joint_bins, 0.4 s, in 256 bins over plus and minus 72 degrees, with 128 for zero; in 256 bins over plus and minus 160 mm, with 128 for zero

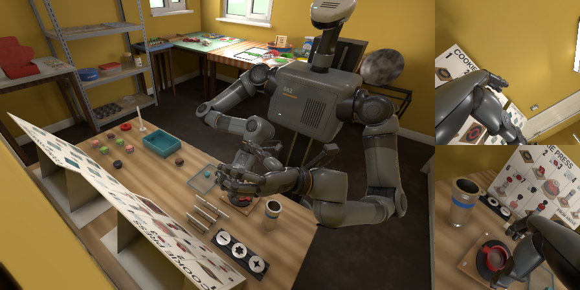R joints 38 41 -58 134 21 -97 75, 456 -22 66, -2 3 -100, 100 9 -1, 84, tips 16 -4 124, 28 96 125, 6 96 125, -13 40 64. L joints 25 34 -12 103 -86 27 -129, 592 35 333, 7 -98 17, -100 -7 -1, 96, tips 17 13 122, 29 -106 123, 6 -107 125, -18 -107 121. Torso joints 573. Base. Camera 893 229 647, -60 -51 -62, -66 75 2

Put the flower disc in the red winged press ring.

128 128 128 128 128 127 128 228 128 128 128 128 128 128 128 128 128 128 128 130 128 128 128 128 128 128 128 255 128 128 128 128 128 128 128 134 128 128 130 128 128 128 128 128
